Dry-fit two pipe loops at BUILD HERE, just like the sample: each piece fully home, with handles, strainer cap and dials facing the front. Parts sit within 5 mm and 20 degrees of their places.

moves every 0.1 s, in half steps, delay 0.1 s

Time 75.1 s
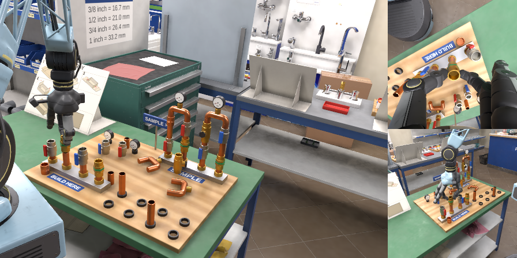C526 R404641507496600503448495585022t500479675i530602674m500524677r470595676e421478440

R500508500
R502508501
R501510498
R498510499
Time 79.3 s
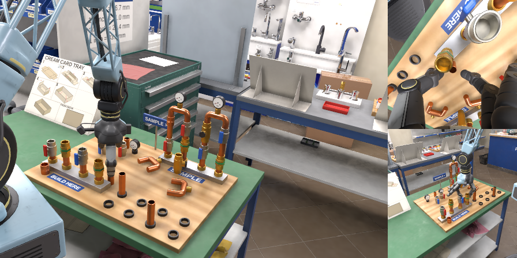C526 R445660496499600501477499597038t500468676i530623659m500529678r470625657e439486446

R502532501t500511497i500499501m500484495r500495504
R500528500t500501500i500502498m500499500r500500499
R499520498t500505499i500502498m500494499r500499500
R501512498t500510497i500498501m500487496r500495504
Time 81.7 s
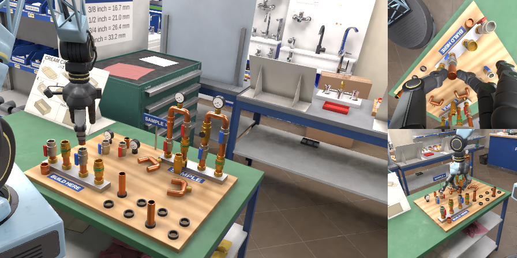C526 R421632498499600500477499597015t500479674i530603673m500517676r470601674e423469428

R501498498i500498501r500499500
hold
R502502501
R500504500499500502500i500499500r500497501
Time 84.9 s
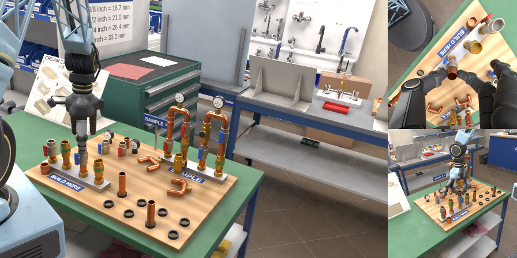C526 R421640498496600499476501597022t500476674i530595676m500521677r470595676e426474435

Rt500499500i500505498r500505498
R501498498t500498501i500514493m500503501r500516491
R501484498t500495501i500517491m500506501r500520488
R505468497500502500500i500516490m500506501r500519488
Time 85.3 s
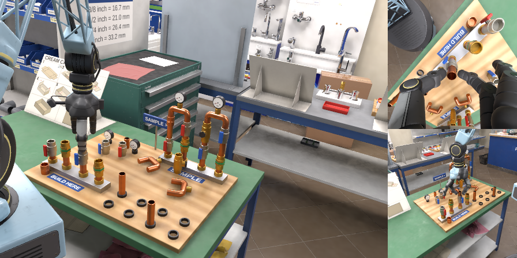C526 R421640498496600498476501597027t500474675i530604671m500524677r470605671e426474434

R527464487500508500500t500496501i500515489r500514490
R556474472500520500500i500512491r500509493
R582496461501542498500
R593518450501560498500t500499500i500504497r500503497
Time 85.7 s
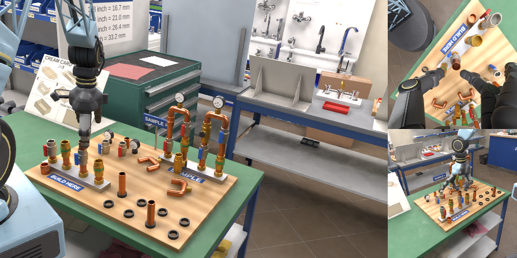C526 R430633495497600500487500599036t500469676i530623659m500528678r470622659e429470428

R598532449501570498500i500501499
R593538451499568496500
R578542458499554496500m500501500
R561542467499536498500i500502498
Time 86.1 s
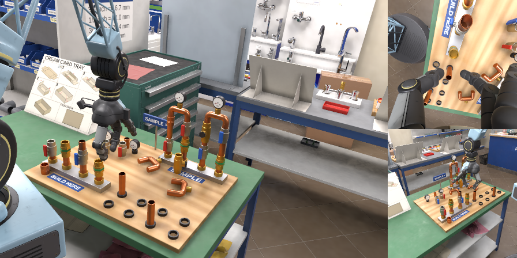C526 R450641484498600501536500593037t500469676i530623659m500529678r470624657e435471429

R539540480501518498500
R517534490501506498500
R503520497
hold
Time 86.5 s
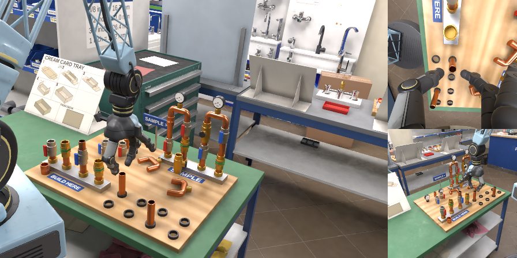C526 R457649480499600501548500588037t500469676i530623659m500529678r470624657e438475433

hold
hold
R500514500t500501500i500502498m500499500
R501528498501500498500m500500501
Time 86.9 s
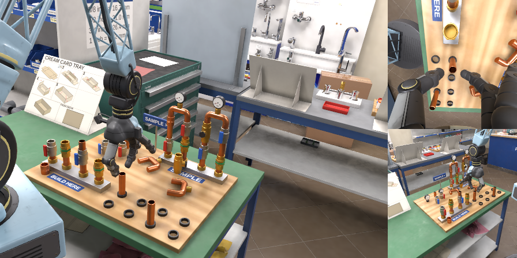C526 R457649481499600501547499588037t500469676i530623659m500529678r470624657e439476434

R501532498t500506499i500500499m500491498r500498502
R498526499t500501500i500502498m500499500r500501500
R500520500t500501500i500503497m500498500
R500514500t500508498i500502498m500489497r500496503
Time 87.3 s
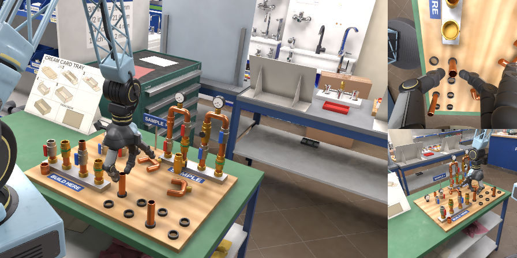C526 R457655480500600501548499588030t500471675i530620661m500525677r470625657e440480439

R500506500t500501500i500504496m500500501r500499500
Rt500503501m500498501r500502498
Rt500502501m500499502
Rt500503501
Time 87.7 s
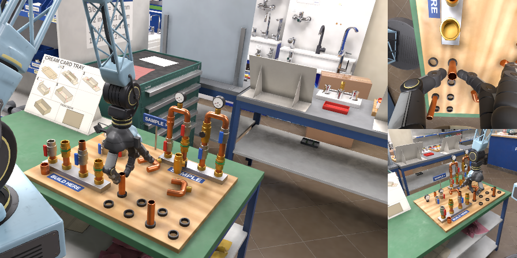C526 R457657480500600501548499588025t500474676i530619662m500523678r470620661e440480439

Rt500505500m500495500
Rt500505500m500495500
Rt500504498m500492497
Rt500514494i500502498m500476489r500499500
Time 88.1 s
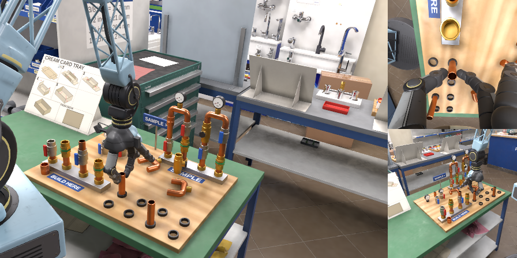C526 R457657480500600501548499588018t500478676i530619662m500520679r470622660e440480439

Rt500524489i500498501m500462479r500496503
R500498500t500528487i500495504m500459476r500493506
R500484500i500495504m500459476r500494504
R500464500i500496503r500496503
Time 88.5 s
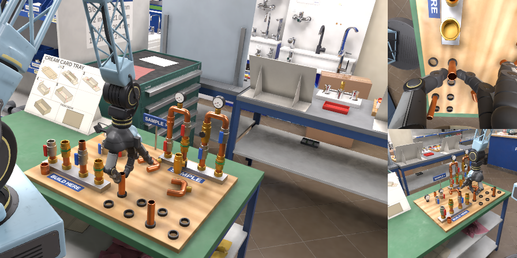C526 R457656480500600501548499588015t500479675i530612668m500518677r470613667e440479438

R496440501i500497502r500496503e472462461
R489422503r500494504
R474408511i500498501r500497502
R459400520
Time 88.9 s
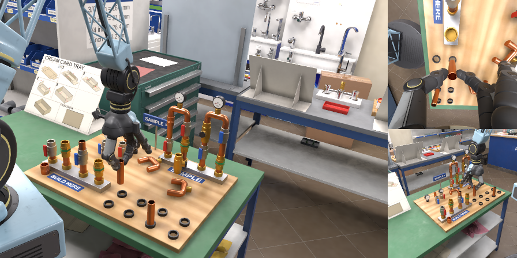C526 R454640481500600502547499588015t500479675i530608670m500518677r470607671e432470427

R445410526i500497502r500499501
R436430528i500496503
R436458528498500501500
R443482525i500499500r500501499
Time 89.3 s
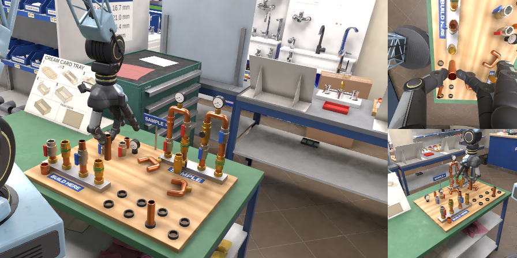C526 R442624487500600501548499588015t500479675i530605672m500518677r470606671e423463418

R464506517i500502498
R484522506
R496518501r500497501
R500506500
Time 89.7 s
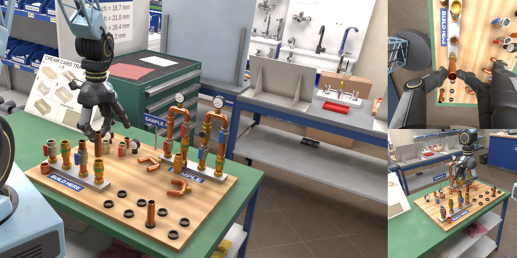C526 R437627489500600500548500588015t500479675i530602674m500518677r470607671e421465421

Rr500495503
Rr500494503
hold
R500504500
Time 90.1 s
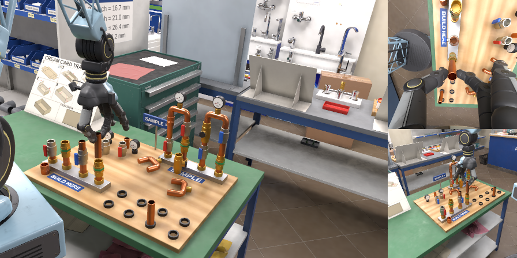C526 R437627489500600501548500588015t500479675i530602674m500518677r470600674e421465421

R499508502r500496502
R499510502
R499510502502500501500
R500510500
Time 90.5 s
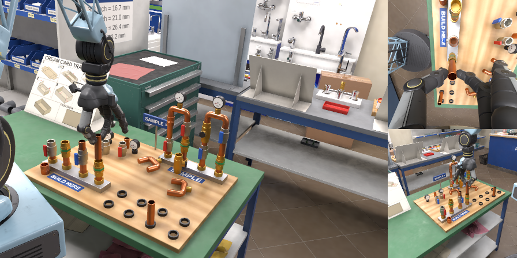C526 R436629490499600501548499588015t500479675i530601674m500518677r470596676e421466423

R501510498
R500508500
R500508500
R502508499
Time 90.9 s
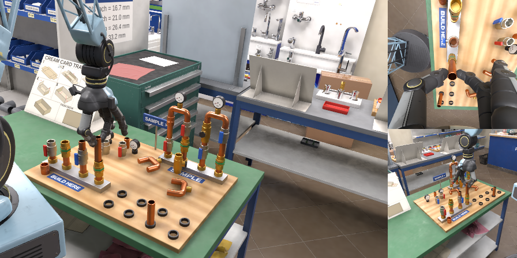C526 R436631490499600501548499588015t500479675i530601674m500518677r470596676e422467424

R502510499
R500510500
R500510500
R500510500
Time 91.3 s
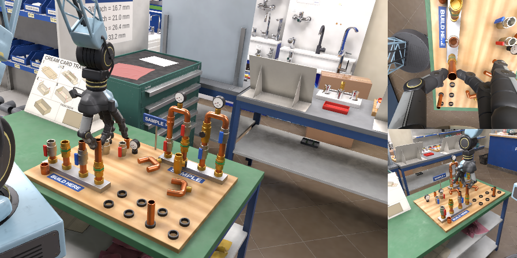C526 R436633489499600501548499588015t500479675i530601674m500518677r470596676e422468426

R501508498
R501506498
R500504500
hold
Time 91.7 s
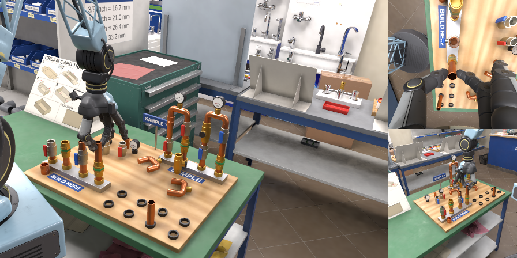C526 R436635489499600502548499588015t500480675i530601674m500518677r470596676e422468427

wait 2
Rt500514495i500503498m500477491
Rt500501500i500501500m500499500
Rt500499500m500501500
hold
Rt500499499
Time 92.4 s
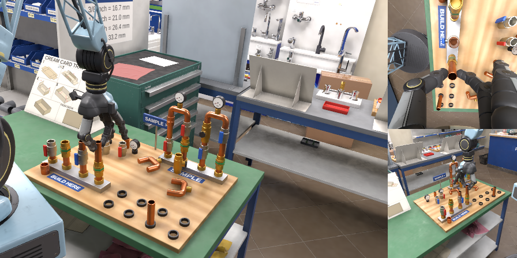C526 R436635489499600502548499588019t500478675i530601674m500520678r470596676e422468427

Rt500499500m500500499r500502499
Rt500495500i500505497m500505500r500507497
Rt500493500i500513491m500507500r500517490
Rt500493500i500515489r500516490
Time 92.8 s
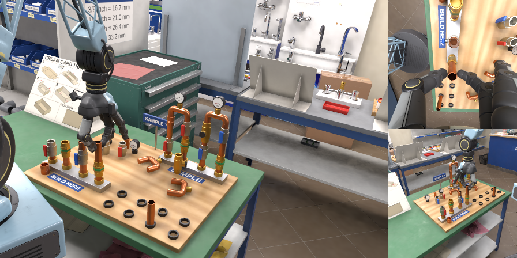C526 R436635489499600501548499588027t500474675i530607671m500524678r470603673e422468427

Rt500497500i500510493m500503500r500514490
R501492498t500498500i500511491m500503500r500514490
R500478500t500498500i500508493m500503500r500511491
R511468491i500506495
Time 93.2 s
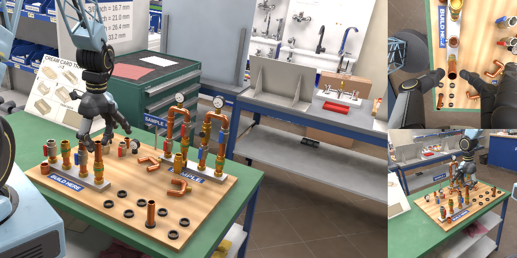C526 R436633489499600501548499588035t500470675i530619662m500528678r470621660e422467425

R527468477500504500500r500504497
R550482454500512500500
R572500435500526500500i500504496
R587516421498538499500i500502498
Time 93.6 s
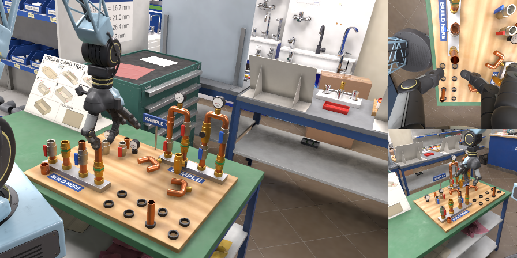C526 R447629481500600502556499583037t500469675i530623659m500530678r470625657e426464418

R592524418498546501500i500502498
R590530417500550500500i500504497
R592534418500552500500
R585536420498548499500i500502498
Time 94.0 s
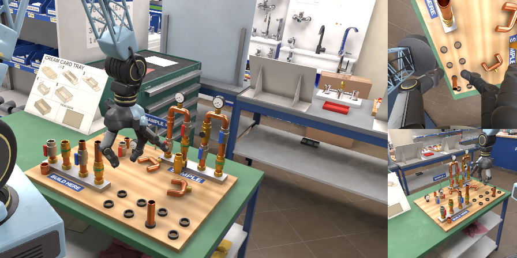C526 R467635463499600502582500557038t500469675i530624657m500530678r470625657e436464417

R579538427498542499500
R569538439501532498500
R555538451501520498500
R537536465498510499500
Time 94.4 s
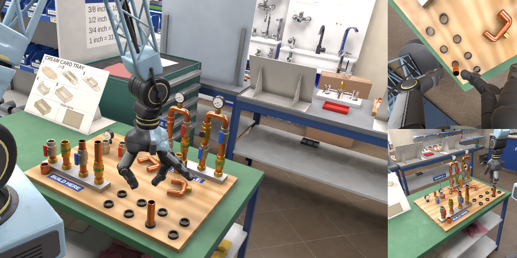C526 R482644450500600502594500535038t500469675i530625657m500530678r470625657e448468418

R520532481
R508522494
R502510499
hold
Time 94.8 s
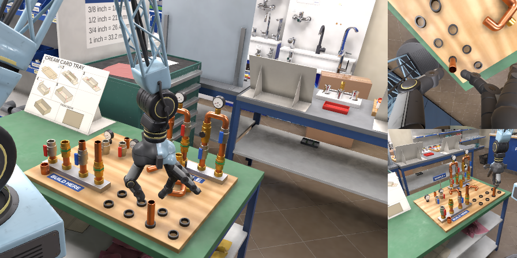C526 R485649447500600501594500534038t500469675i530625657m500530678r470625657e453471421

hold
hold
R500514500t500502500m500497500
R498526499501502498500i500499501m500496499
R500532500t500510497i500495505m500484495r500497503
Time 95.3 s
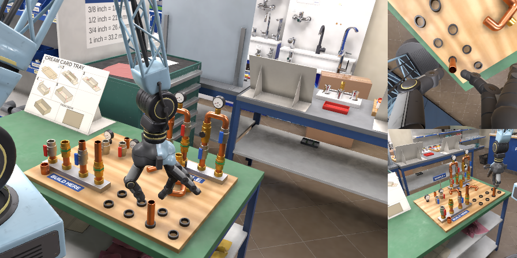C526 R485651447500600501594500534036t500469675i530625657m500528678r470625657e455473423

R499528498t500501500i500500499m500499500r500500499
R501520498t500504499i500499500m500494499r500499500
R500512500t500509498i500496503m500488497r500496503
R500506500t500500502i500502498m500501502r500502499
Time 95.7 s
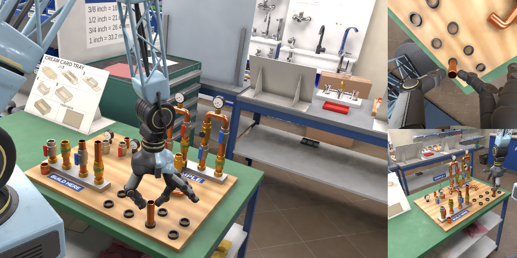C526 R485656447500600501594499533024t500474674i530622658m500521676r470623658e458476425

Rt500498502i500503498
Rt500506499i500501500m500490497r500499501
Rt500520492i500495504m500469486r500495504
Rt500528487i500493506m500459477r500491507
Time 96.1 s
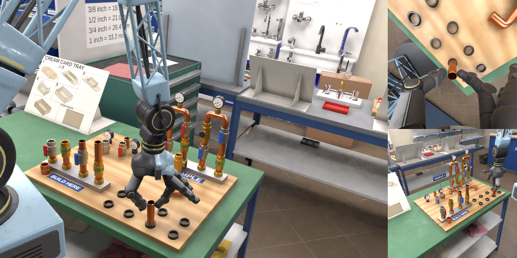C526 R485657447501600501594499533018t500476675i530624658m500517676r470622659e459476425

R500496500i500492506m500463480r500492506
R498482501t500527488i500492506m500463480r500495504
R493466504i500492506r500498501
R468456516i500492505
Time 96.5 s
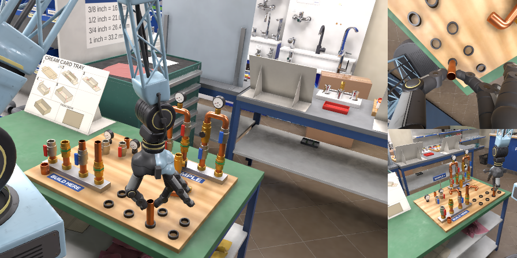C526 R485654447501600501594499533015t500478674i530614666m500516676r470609670e456474424

R441450531t500525489i500492505m500462479r500499500
R419448546i500492505r500495503e415466484
R404448552i500492505r500493504e426466475
R399450555i500492504r500493504e440470469
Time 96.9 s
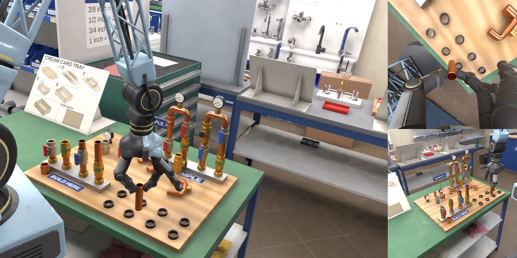C526 R471643455501600501594499533015t500479674i530604672m500517676r470606671e439466419

R396452558e453474468
R396454560r500496502e451480476
R396456560i500496501r500496502e444484484
R395458562e442490492
